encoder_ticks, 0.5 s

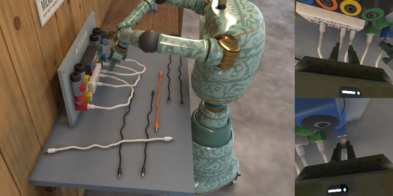R joints 102 25 -120 80 -120 59 -131, 624 -169 81, 41 -1 -91, -1 -100 0, 17. L joints 107 6 -116 79 -120 70 -121, 585 6 131, 42 -1 -91, -2 -100 1, 27. Torso joints 349. Base. Camera 311 1288 983, 5 -77 -64, -100 -7 1
3210,2336,678,2962,683,2723,560,17,3260,2115,725,2948,683,2849,673,27,349,0,0,2048

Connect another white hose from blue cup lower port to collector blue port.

3200,2328,686,2931,689,2708,548,0,3258,2114,725,2942,686,2848,668,27,349,0,0,2048
